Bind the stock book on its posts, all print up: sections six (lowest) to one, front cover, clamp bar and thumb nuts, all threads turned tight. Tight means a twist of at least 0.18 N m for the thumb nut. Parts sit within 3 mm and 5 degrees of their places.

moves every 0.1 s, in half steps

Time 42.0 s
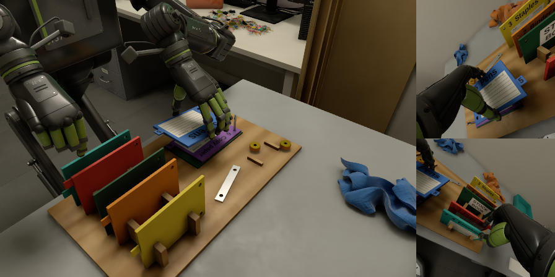C540 R440590356500600500575500434007t515531624i515562626m506544574r490540566l478539559e354552335 L493604393500600503425498566096t518513623i522397625m503398622r487387618l472390598e506588470

hold
hold
hold
R500504503 L505496509505500496500
R500510503 L512494516509502492500e514476504
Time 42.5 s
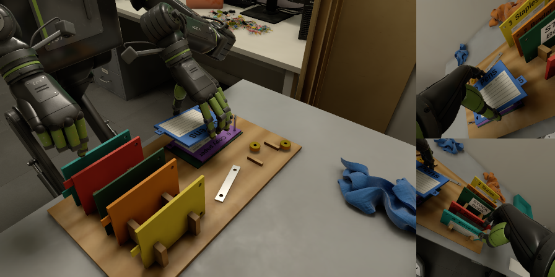C540 R440590356500600500575500434007t515531624i515562626m506544574r490540566l478539559e354552335 L493604394501600505425498567096t518513623i522397625m503398622r487387618l472390598e506588470

R498514504 L518494524514502488500e524460509
R500516506498498501500 L521496530515502487500e526456512
R501514504 L522498531511502491500e527462524
R500510503 L522500528505502496500e523466530
R500506503 L513502518e517478525
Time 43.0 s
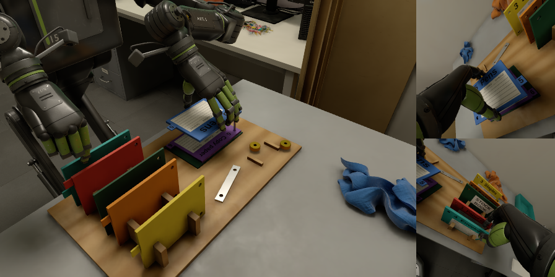C540 R440594356500600500576500435007t515531624i515562626m506544574r490540566l478539559e354553335 L499604401509599513426498568096t518513623i522397625m503398622r487387618l472390598e512578474

R500506503 L504504507e508486509
R500506503 L500508503e503494503
R498506501 L498510501
R498506501 L498512501
R500506503 L500512503
